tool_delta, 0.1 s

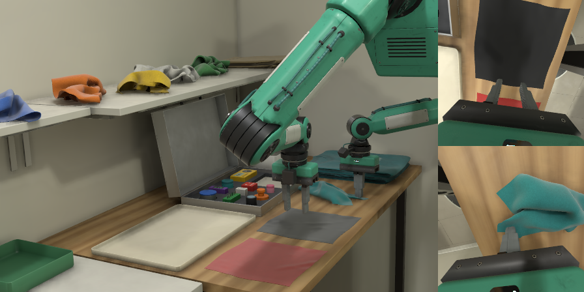R 412 572 1841, -1 100 -4, -83 1 56, 0. L 181 509 1543, 3 100 7, 85 1 -52, 40. Base. Camera 585, -1 21 98, 100 4 0

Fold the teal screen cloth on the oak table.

R494500501500500500503 L500500500 B500500500
